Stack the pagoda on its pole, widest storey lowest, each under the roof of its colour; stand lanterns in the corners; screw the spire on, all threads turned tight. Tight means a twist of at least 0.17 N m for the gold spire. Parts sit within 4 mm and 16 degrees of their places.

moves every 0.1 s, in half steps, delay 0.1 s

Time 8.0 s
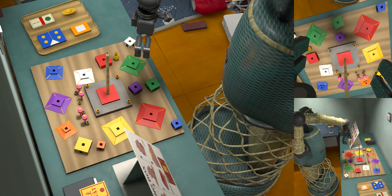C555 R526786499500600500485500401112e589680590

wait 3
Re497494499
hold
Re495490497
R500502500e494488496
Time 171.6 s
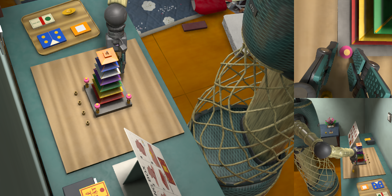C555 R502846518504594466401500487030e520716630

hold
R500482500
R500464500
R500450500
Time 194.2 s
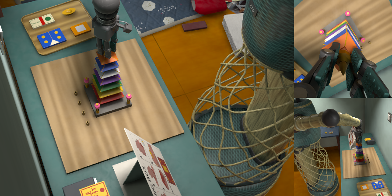C555 R493787493500600500445500416023e511673598

R500502500500602500500
R500502500500602500500
R500502500500600500500
R500502500499600498500
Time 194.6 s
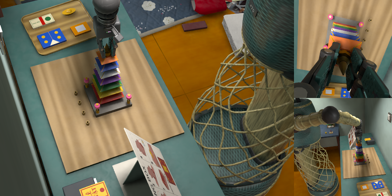C555 R494787493500600500402500478023e511669596

R500502500499602498500
R500502500500602500500
R500502500500602500500
R500502500499600498500
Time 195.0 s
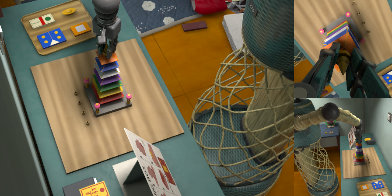C555 R493787493500600500415500552023e512664593

R500502500499600498500
R500502500500600500500e504480486
R500500500500602500500
R500500500500602500500
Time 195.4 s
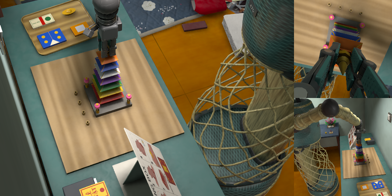C555 R493787493500600500475500597023e513659589

R500500500499602498500
R500500500499602498500
R500500500500602500500
R500500500500600500500
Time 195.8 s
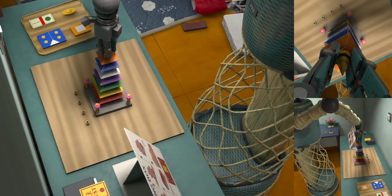C555 R493787493500600500550500587023e515653584

R500500500500598500500
R500500500500588500500
R500500500500572500514
R500500500500544500500
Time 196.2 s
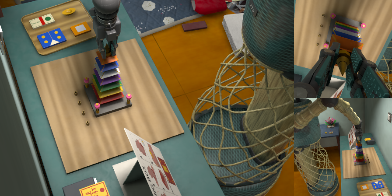C555 R493787493500600500595500532023e517646577

hold
hold
hold
hold
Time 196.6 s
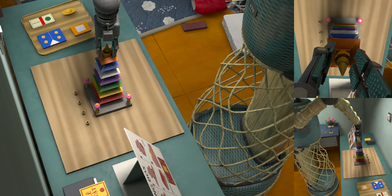C555 R493787493500600500599500513037e518644575

R501500497500470500500
R500500500500438500500
R501500502502416499500
R500500500500404500500
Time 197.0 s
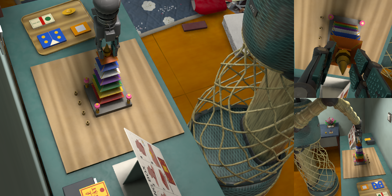C555 R494787493500600500594500535037e517647578

R500500500501398502500
R500500500501398502500
R501500497500398500500
R500500500500398500500
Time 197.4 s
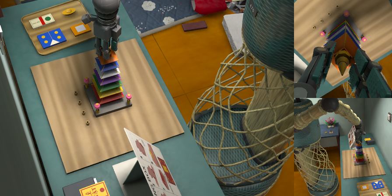C555 R493787493500600500544500590037e515654585

R500500500501396502500
R502500499501398502500
R502498499501400502500
R501500497500398500500
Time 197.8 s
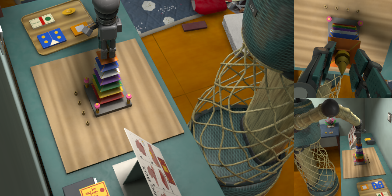C555 R493787493500600500468500595037e513660590

R500500500500396500500
R500500500500398500500
R500500500501398502500
R499498498501398502500
